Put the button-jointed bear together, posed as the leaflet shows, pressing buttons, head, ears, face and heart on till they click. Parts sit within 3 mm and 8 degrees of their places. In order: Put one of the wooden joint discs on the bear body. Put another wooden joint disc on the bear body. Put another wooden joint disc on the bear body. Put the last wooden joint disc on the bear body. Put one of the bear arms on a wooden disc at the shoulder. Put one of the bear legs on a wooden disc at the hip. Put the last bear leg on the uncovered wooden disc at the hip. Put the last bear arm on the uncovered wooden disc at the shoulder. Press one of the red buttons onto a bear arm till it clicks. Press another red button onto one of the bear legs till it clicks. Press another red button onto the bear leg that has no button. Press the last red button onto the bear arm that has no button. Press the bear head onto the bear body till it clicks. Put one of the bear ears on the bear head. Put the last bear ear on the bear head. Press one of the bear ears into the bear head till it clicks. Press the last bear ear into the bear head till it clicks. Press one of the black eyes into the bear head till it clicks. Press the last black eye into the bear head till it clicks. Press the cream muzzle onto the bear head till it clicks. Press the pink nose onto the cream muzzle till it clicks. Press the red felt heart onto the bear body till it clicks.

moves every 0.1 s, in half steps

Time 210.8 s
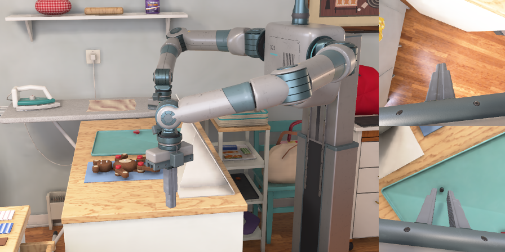C517 R472675779500600500411500546024e488579858 L485662584500600500581500559000e568576593

hold
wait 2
R503510501
R501522502
R501536502
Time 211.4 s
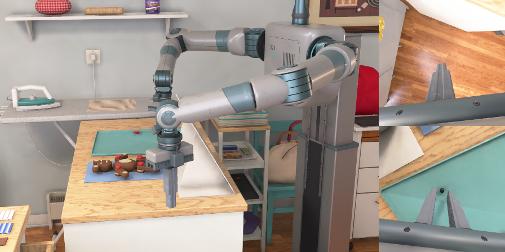C517 R472677779500600500411500546024e488579857 L485661584500600500581500559000e568576593

R503542501e488508486
R503538501e489512483
R503530501e491510487
R502516499
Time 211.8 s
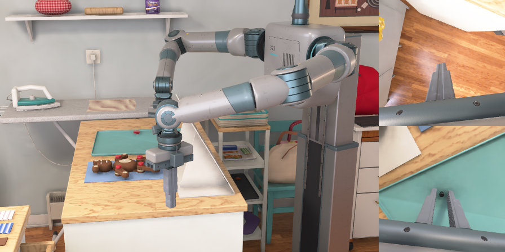C517 R472684779500600500411500545024e487581855 L485661584500600500581500559000e568576593

R503508501
hold
hold
hold
R502498499500500500476
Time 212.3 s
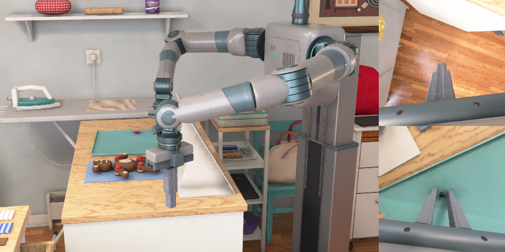C517 R472685779500600500411500545024e486582855 L485662584500600500581500559000e568576593

hold
hold
hold
R503492501
R503482501
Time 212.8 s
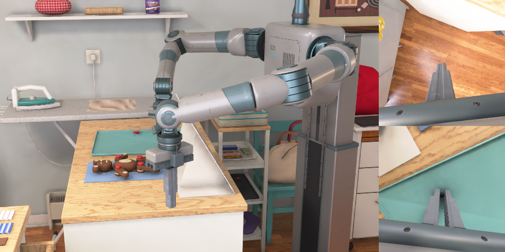C517 R472684779500600500411500545011e486582855 L485662584500600500581500559000e568576593

R493468500
R474460498
R447456492
R414458483
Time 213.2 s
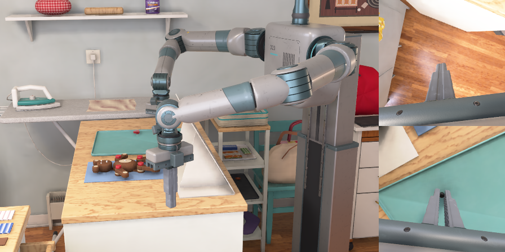C517 R468679779500600500411500546011e487580856 L485661584500600500581500559000e568576593

R391458470e463480452
R379462461501500502500e455482436
R378466447e448488419
R381470438e445494407
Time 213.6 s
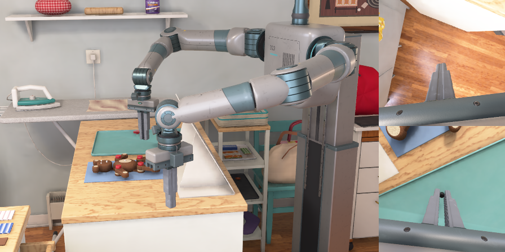C517 R448673773501600500411501545011e480577847 L485662584500600500581500559000e568576593

R389474425e444496395
R396478413e445498385
R404480401e448500376
R414484394e452506371
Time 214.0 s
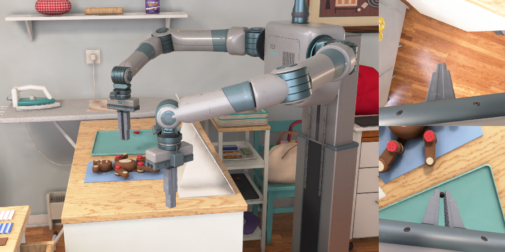C517 R430669759501600500411501546011e471576829 L485662584500600500581500559000e568575593

R426486383e460506365
R439490377
R453494370
R466500366
